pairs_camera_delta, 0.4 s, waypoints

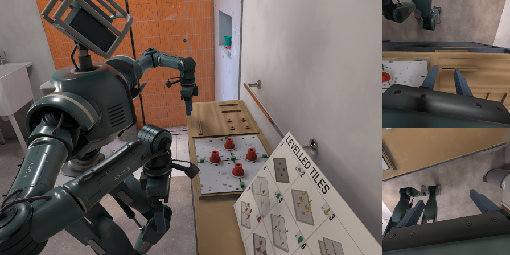R -72 212 697, 4 88 46, 1 46 -89, 110. L -9 -79 1237, 5 89 46, 16 -46 87, 40. Base. Camera 635, -5 -89 -46

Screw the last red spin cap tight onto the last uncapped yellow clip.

R: position x=+0 y=+0 z=+0 | L: position x=-11 y=-6 z=+10 rotation rx=+0.2 ry=-0.1 rz=+0.2 | base forward=+0 left=+0 turn_left=+0.0
